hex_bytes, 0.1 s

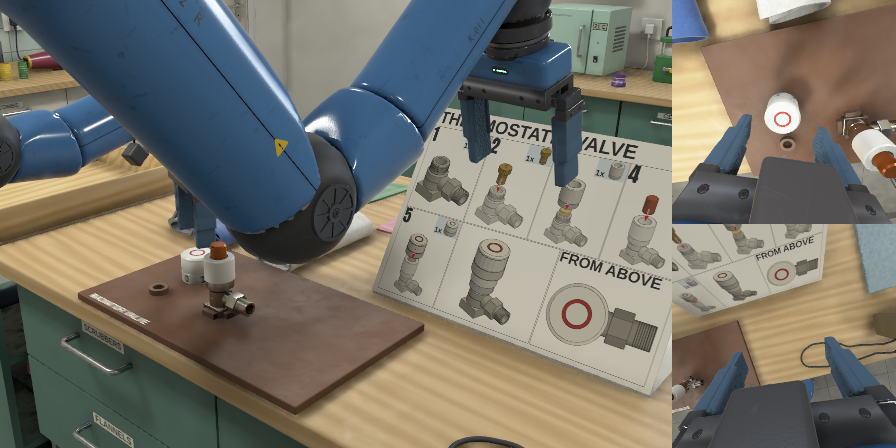R 194 210 745, 19 96 20, 69 2 -73, 94. L -206 409 1042, 0 100 -1, 48 -1 -88, 75. Camera 503, 0 36 93, 100 -1 0

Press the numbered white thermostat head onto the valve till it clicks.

80080080080080080000080080080080080080032C
